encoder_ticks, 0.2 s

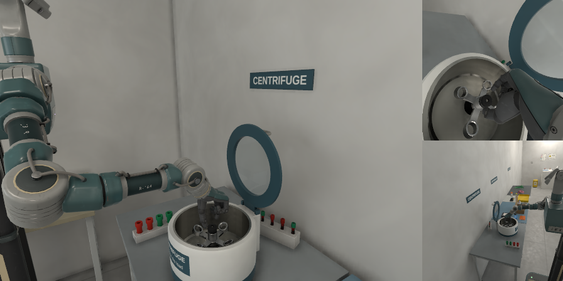R joints 6 57 -14 92 66 -48 -16, 508 -366 171, 0 -1 -100, 93 37 0, 26, tips 15 18 124, 15 75 125, 6 44 74, -10 40 66, -22 39 59. Torso joints 875. Base. Camera 189 -966 605, 46 85 -25, 88 -48 -3
2111,2698,1885,3096,2794,1496,1868,26,15,18,124,15,75,125,6,44,74,-10,40,66,-22,39,59,875,0,0,2048

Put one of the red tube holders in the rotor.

2058,2727,1905,3201,2744,1510,1924,25,15,20,124,15,74,125,6,44,74,-10,40,65,-21,39,59,875,0,0,2048
